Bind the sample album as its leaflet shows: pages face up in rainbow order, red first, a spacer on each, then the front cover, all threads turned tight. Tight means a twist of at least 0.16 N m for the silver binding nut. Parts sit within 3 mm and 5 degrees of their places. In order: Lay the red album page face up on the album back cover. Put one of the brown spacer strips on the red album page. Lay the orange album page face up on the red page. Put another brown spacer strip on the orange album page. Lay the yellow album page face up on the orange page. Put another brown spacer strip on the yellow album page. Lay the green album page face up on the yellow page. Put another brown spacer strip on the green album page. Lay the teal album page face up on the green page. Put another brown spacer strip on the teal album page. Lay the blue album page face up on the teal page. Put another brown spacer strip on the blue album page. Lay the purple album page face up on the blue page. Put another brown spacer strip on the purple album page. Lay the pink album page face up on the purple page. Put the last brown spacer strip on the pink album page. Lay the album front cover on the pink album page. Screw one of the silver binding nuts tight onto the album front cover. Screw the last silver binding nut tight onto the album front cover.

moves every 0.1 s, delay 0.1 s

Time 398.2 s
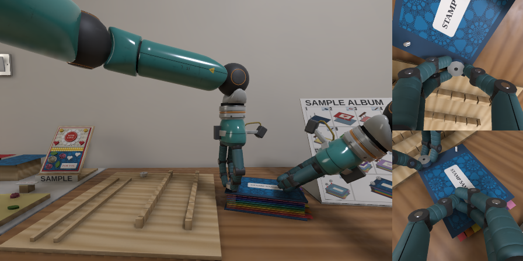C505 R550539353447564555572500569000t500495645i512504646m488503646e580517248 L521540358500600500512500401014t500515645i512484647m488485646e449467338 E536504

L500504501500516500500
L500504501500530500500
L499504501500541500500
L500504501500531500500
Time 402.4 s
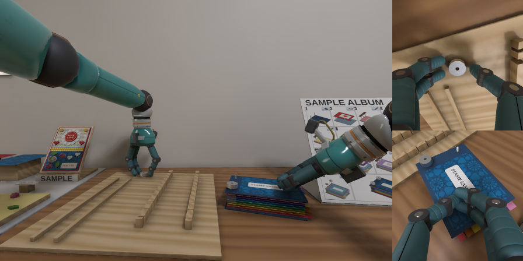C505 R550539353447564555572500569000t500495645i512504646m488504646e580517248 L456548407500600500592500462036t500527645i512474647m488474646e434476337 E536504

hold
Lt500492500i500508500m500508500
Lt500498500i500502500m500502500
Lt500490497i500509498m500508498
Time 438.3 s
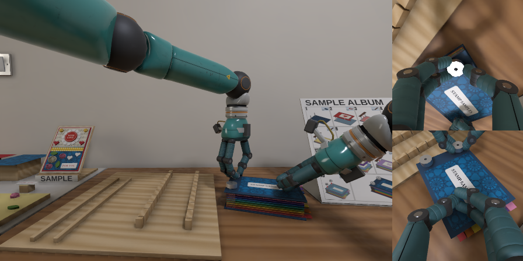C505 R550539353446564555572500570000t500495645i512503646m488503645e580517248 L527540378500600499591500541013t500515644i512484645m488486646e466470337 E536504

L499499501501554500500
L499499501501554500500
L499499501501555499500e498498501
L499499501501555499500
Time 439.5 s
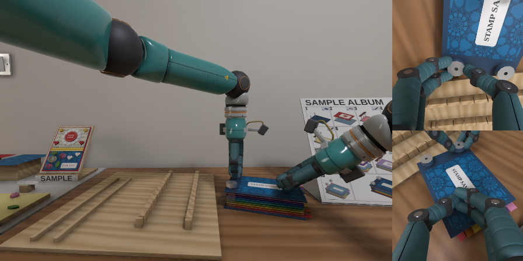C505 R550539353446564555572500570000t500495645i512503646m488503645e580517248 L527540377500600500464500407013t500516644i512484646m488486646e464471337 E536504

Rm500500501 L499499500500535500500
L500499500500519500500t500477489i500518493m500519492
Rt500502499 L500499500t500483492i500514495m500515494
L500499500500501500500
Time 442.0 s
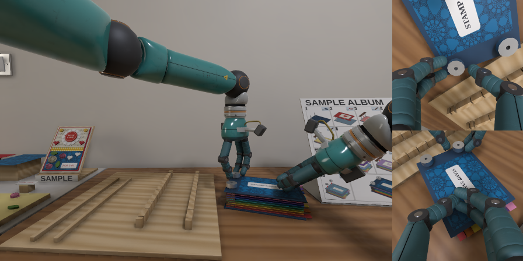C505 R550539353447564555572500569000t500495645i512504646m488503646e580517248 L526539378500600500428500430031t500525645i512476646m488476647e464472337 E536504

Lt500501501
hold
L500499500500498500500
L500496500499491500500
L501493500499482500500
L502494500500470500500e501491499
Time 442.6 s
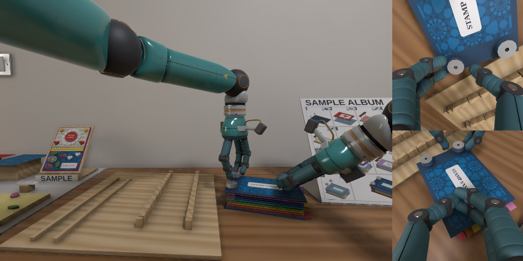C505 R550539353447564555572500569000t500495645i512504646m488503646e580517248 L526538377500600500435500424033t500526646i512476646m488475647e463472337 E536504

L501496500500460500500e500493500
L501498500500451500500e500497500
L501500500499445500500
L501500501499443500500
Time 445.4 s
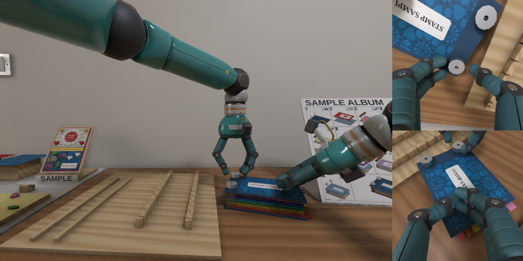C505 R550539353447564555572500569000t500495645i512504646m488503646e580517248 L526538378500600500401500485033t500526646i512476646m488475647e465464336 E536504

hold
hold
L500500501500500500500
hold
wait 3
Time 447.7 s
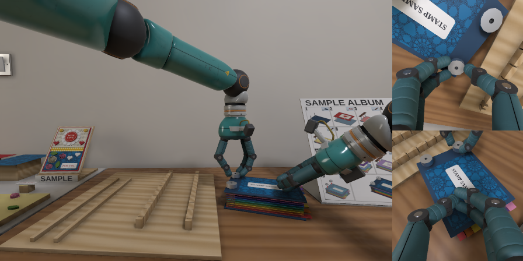C505 R550539353447564555572500569000t500495645i512503646m488503646e580517248 L526539378500600500402500479016t500517646i512482646m488484647e466463336 E536504

hold
Lt500476487i500519492
L500505501499505500500i500518492
L500507501500512500500t500478487
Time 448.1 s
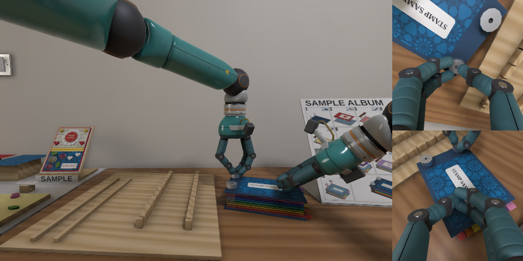C505 R550539353447564555572500569000t500495645i512504646m488503646e580517248 L526538378500600500402500479005t500509643i512486645m488487645e466463336 E536504

L500507501500526500500
L500507501500542500500
L500507501500552500500
L500507501500555500500
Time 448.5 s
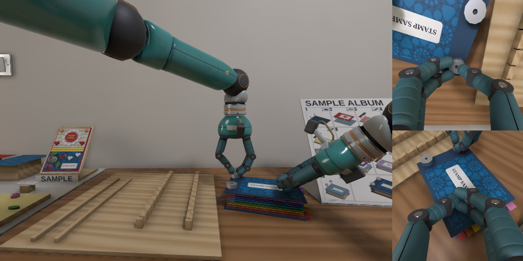C505 R550539353447564556572500569000t500495645i512504646m488503646e580517248 L526538378500600500402500517005t500509643i512486645m488487645e466464336 E536504

L500507501501555500500
L501507501501555500500
L501507501500555500500
Rt500503499m500499500 L501507501500555500500
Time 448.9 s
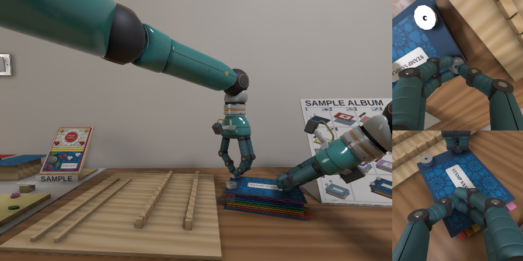C505 R550539353447564556572500569000t500495645i512504646m488503646e580517248 L527538378500600500445500584005t500509643i512486645m488487646e466466337 E536504

L501507501501555500500
L500507501501555500500
L500507501501555500500
L500507501501555500500
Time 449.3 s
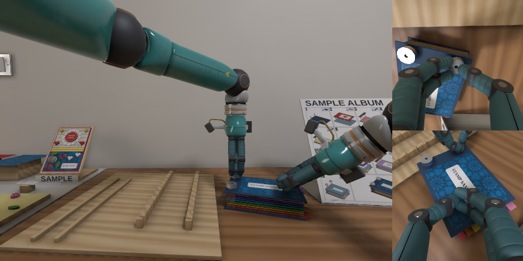C505 R550539353447564556572500569000t500495645i512504646m488503646e580517248 L527538378500600500524500597005t500509643i512486645m488487646e466468337 E536504

L500507501501555500500
L500507501501555500500e501502501
Ri500499499 L500507501501554500500
L500507501500555500500
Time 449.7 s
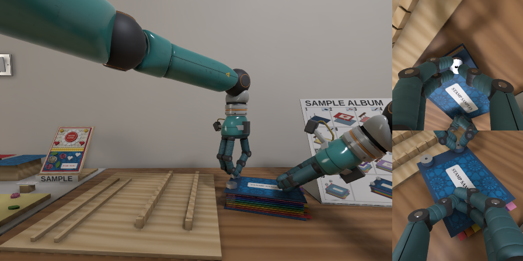C505 R550539353447564556572500569000t500495645i512504646m488503646e580518248 L527538378500600500587500549005t500509643i512486645m488487645e466468337 E536504

L500507501500555500500
L500507501501555499500
L499507501501555499500
L499507501500555500500
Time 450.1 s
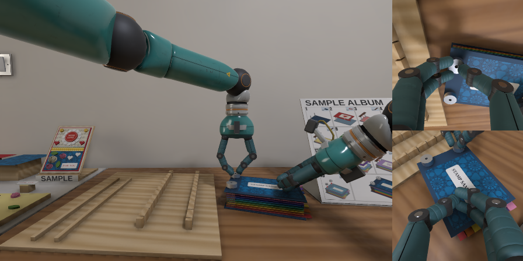C505 R550539353447564556572500569000t500495645i512504646m488503646e580517248 L527538378500600500595500469005t500509643i512486645m488487645e465469337 E536504

L499507501500555500500
L499507501500555499500
L499507501500555499500
L499507501501555500500
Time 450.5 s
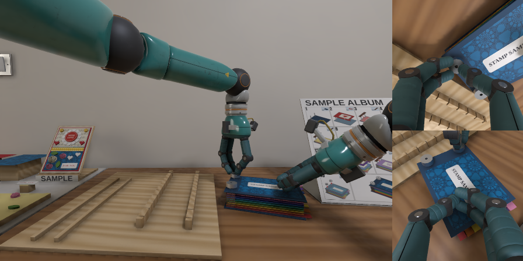C505 R550539353447564556572500569000t500495645i512504646m488503646e580517248 L527538378500600500533500406005t500509643i512486646m488487645e464470337 E536504

L499507501501555500500e500502501
L499507501500555500500e500501500
L499507501500550500500
L499507501500541500500
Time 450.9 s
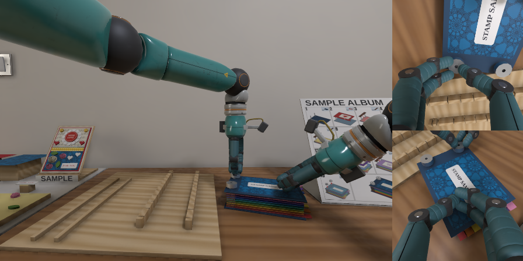C505 R550539353447564555572500569000t500495645i512504646m488503646e580517248 L527538378500600500463500407005t500509643i512486646m488487646e464470337 E536504

L500507501500526500500
Ri500498499 L500507501500511500500
hold
hold
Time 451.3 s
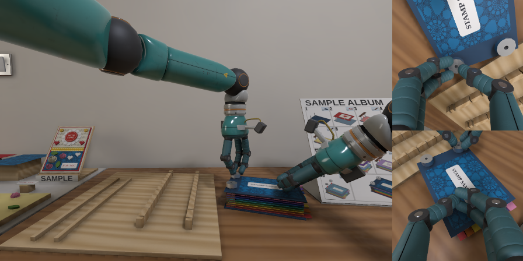C505 R550539353447564555572500569000t500495645i512504646m488503646e580517248 L526538378500600500429500429005t500509643i512486646m488487646e464471337 E536504

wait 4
Rt500502499m500499500
Rm500499500
Rm500499500
Rm500499500
Rm500499500
Rm500499500
Rm500499500 L500505501t500481489i500516492m500516492
Rm500499500 L500502501t500494496i500506497m500506497
Rm500499500 L500500501t500510501i500494500m500493500
Rm500501500 Lt500516502i500490501m500488501
Rm500501500 L500499500500496500500t500518503i500488502m500487502
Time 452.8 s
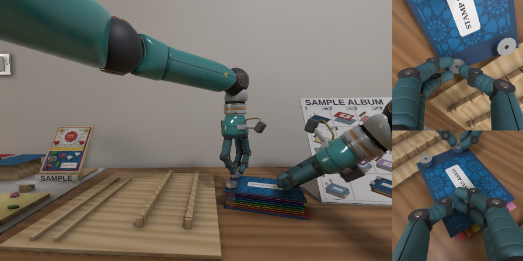C505 R550539353447564555572500570000t500495645i512504646m488503646e580517248 L526538378500600500429500430011t500513643i512484645m488485645e464470337 E536504

L501498499500489500500t500510502i500493501m500493501
Rm500500501 L501498500500478500500t500503501i500498500
L501498500500467501500
L501499500499457501500
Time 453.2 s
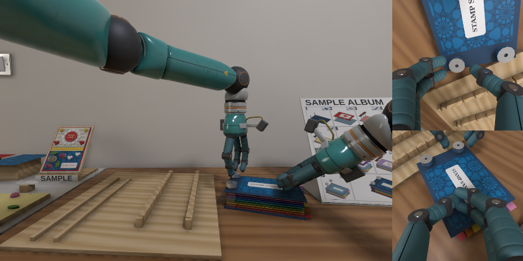C505 R550538353447564555572500569000t500495645i512504646m488503646e580517248 L527536378500600500455500411033t500526646i512476646m488476646e464470337 E536504

L501500500499450500500
L501501500500446500500
L501501500500445500500
L501501500499445500500
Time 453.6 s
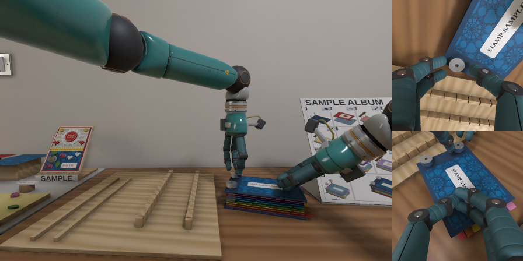C505 R550538353447564555572500569000t500495645i512504646m488503646e580517248 L527536377500600500522500402033t500526646i512476646m488476646e464469337 E536504

L501501501499444500500e503495499
L501500501500444500500
Rm500501500 L501500501500444500500
Rt500502499 L500501501499445500500
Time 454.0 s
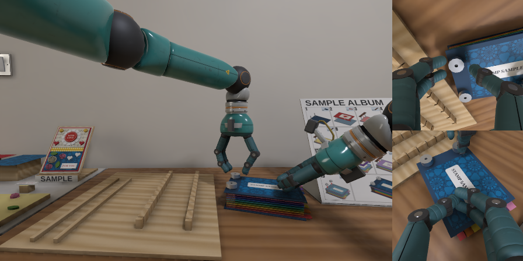C505 R550539353447564555572500569000t500495645i512504646m488503646e580517248 L527537378500600500592500461033t500526646i512476646m488476646e465468337 E536504

L500501501499445500500
L500500501499445501500
L500500501499444501500
L500501501500444500500
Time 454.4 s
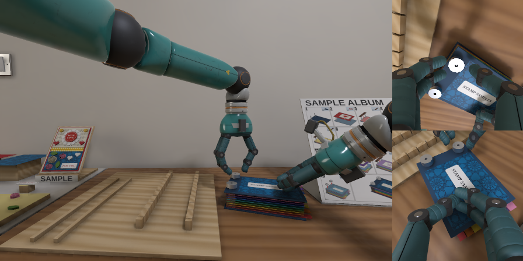C505 R550539353447564555572500569000t500495645i512504646m488503645e580517248 L527536378500600500595500532033t500526646i512476646m488476646e465468337 E536504

L500501501500444500500
L499500501499444500500
L500500501499444500500
L499501501499444501500e502495499
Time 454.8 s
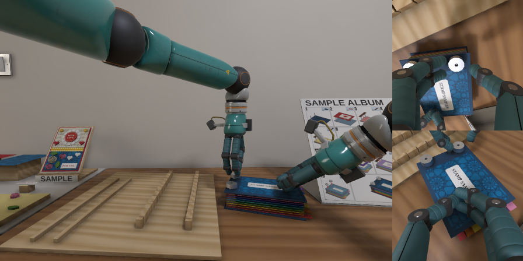C505 R550539353447564555572500569000t500495645i512504646m488503645e580517248 L527537378500600500529500596033t500526646i512476646m488476646e465467336 E536504

L499501500499444501500
L500501500500448500500
L499502500500453500500
L499504500499462500500
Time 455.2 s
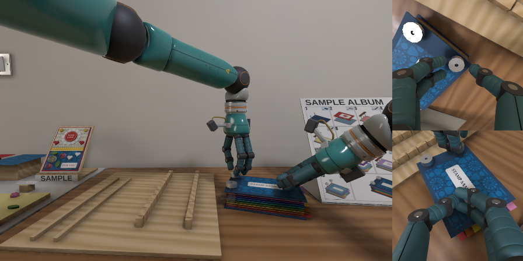C505 R550539353447564555572500570000t500495645i512504646m488503645e580517248 L527537378500600500460500592033t500526646i512476646m488476646e466465336 E536504

L500505500499473500500
L501505500500483500500
hold
hold
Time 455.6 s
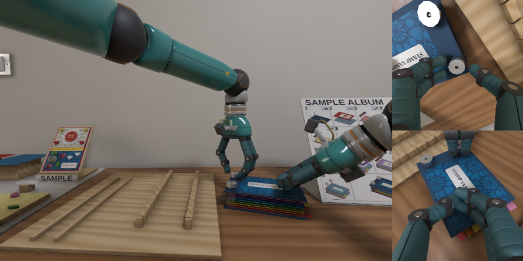C505 R550539353447564555572500569000t500495645i512504646m488503645e580517248 L527538378500600500430500572033t500526646i512476646m488476646e466466336 E536504

hold
L499501500t500495500i500505500m500505500
hold
Lt500495500m500505500
L500500501t500495500i500505500m500505500
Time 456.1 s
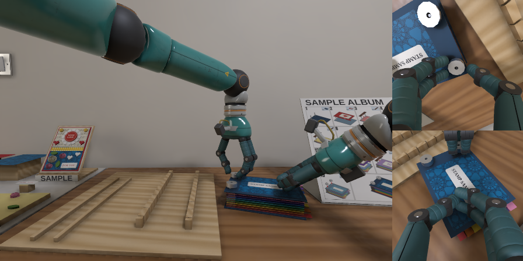C505 R550539353447564555572500569000t500495645i512504646m488503645e580517248 L526539378500600500430500572025t500522646i512479646m488479646e465466336 E536504

Lt500495500i500505500m500505500
Lt500495500i500505500m500505500
Lt500495500i500499500m500505500
Lt500490496i500508497m500507497
Lt500479489i500517493m500515493
L500501500t500478488i500518492m500517492
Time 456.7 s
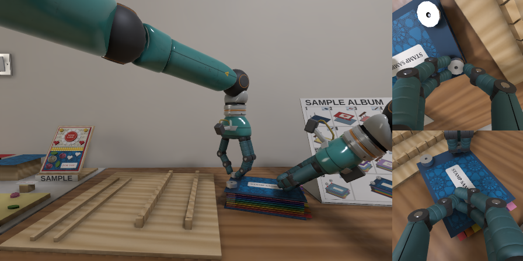C505 R550539353447564555572500569000t500495645i512504646m488503645e580517248 L526538378500600500431500572016t500516646i512483647m488484647e466466336 E536504

Lt500483491i500515494m500513494
Lt500489495i500512496m500511496
L499504501500504500500t500488495
L499506501500511500500t500487494i500513495m500512495
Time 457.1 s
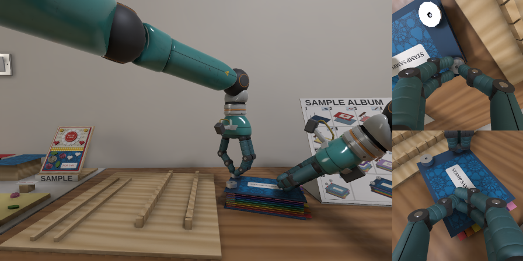C505 R550539353447564555572500569000t500495645i512504646m488503645e580517248 L527538378500600500431500572005t500509642i512486645m488488645e465465337 E536504

L500507501500523501500t500486493i500514494m500513495
L500507501500538501500
L500507501500547500500t500485492i500515494m500514494
Rm500499500 L500507501500550500500
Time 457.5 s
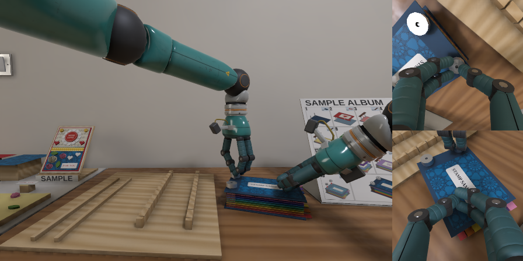C505 R550539353447564555572500569000t500495645i512504646m488504645e580517248 L527538379500600500459500591005t500509643i512486646m488488645e466466337 E536504

L500507501500551500500t500483491i500516493m500515493
L500507501501551500500
L500507501501550500500t500482490i500518493m500517493
L500507501500550500500
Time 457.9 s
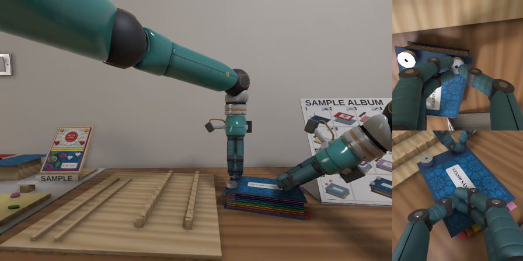C505 R550539353447564555572500569000t500495645i512504646m488504645e580517248 L527538378500600500532500595005t500509643i512486646m488488645e466468337 E536504

L500507501500550500500t500480489i500519492m500518492e502502500
L500507501501551500500
L500507501501546500500t500479487i500520491m500519491
L500507501500537500500
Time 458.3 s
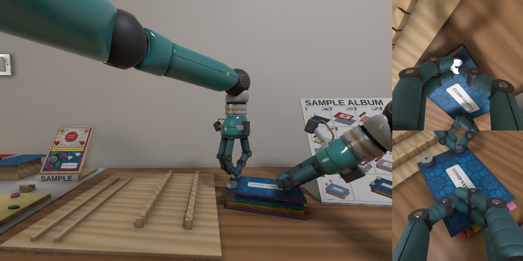C505 R550539353447564555572500569000t500495645i512504646m488504645e580517248 L527538378500600500588500547005t500510643i512486646m488488645e466468337 E536504

L500507501500526500500
hold
L500507501500503500500
hold
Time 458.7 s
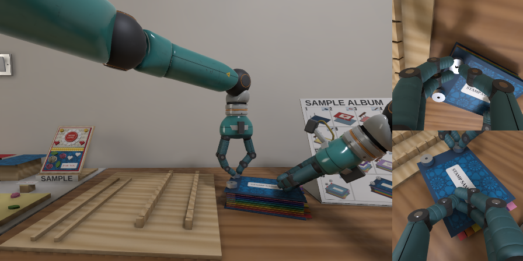C505 R550539353447564556572500569000t500495645i512504646m488504645e580517248 L527538378500600500599500510005t500510643i512486646m488488645e466469337 E536504

hold
L500507501500507500500
Rt500503499 L500508501500515500500
L500508501500523500500
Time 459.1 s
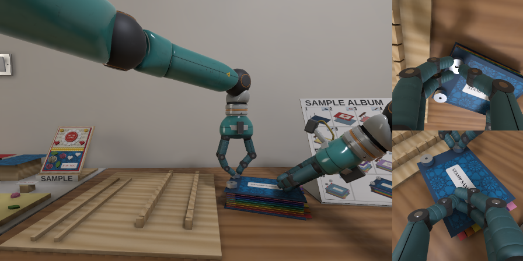C505 R550539353447564555572500569000t500495645i512504646m488504645e580517248 L527538378500600500600500499005t500510643i512486646m488488645e466469337 E536504

L500508501500527499500
L500508501500519499500
hold
hold
